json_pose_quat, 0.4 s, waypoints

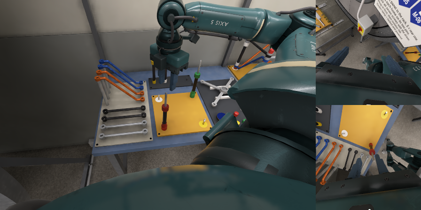R 352 -332 245, 0 0 -100, -100 -3 0, 40. L 107 322 525, 54 -2 -84, 9 -99 8, 110. Base. Head -42 48. Camera 87 -53 562, 50 -45 -74, -67 -74 0
{"right": {"position": [0.352, -0.332, 0.245], "rotation": [0.003, 0.718, -0.696, 0.000], "gripper": 0.040}, "left": {"position": [0.107, 0.322, 0.525], "rotation": [0.026, 0.958, 0.056, 0.279], "gripper": 0.110}, "base": [0.000, 0.000, 0.000], "head": [-0.733, 0.838]}

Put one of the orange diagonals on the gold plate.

{"right": {"position": [0.456, -0.375, 0.203], "rotation": [0.003, 0.609, -0.793, 0.001]}, "left": {"position": [0.108, 0.322, 0.525]}, "head": [-0.730, 0.838]}
